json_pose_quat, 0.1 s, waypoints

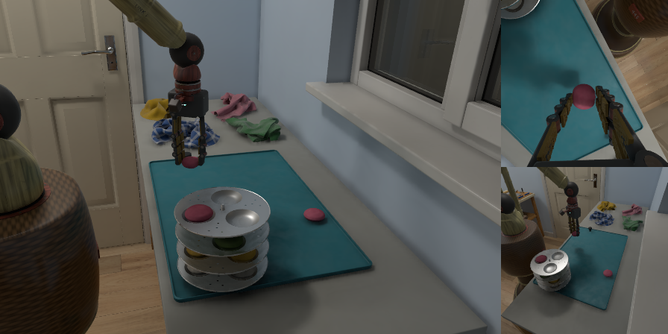R 472 41 135, 0 1 -100, -75 67 0, 46. Base. Camera 94 -964 617, 44 79 -43, 88 -48 3
{"arm": {"position": [0.472, 0.041, 0.135], "rotation": [0.003, -0.409, 0.913, 0.003], "gripper": 0.046}, "base": [0.000, 0.000, 0.000]}

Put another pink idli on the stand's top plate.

{"arm": {"position": [0.461, -0.076, 0.172], "rotation": [0.002, -0.406, 0.914, -0.001]}, "base": [0.001, 0.000, 0.000]}
